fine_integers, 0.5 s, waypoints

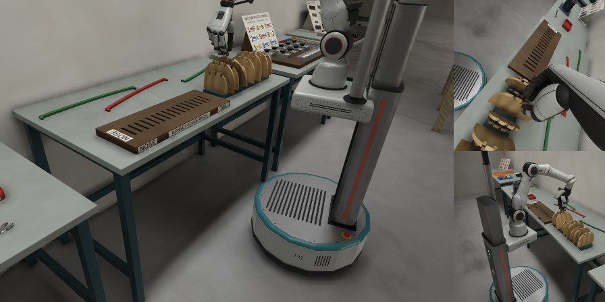R 570 -43 1019, -9 -32 -94, 22 92 -33, 18, tips 21 46 177, 33 86 178, 9 86 178, -14 57 94, -30 56 85. Base. Camera 26 1444 1381, 28 -81 -51, -93 -36 6
56971,-4343,101946,-3675,-30221,5167,1837,2141,4643,17687,3344,8624,17808,910,8596,17834,-1405,5718,9376,-3028,5589,8483,0,0,0

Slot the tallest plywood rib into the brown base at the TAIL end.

56966,-4066,101278,-3688,-30240,5440,1848,2134,4695,17687,3343,8630,17806,895,8530,17825,-1393,5701,9373,-3033,5504,8500,-13,3,1
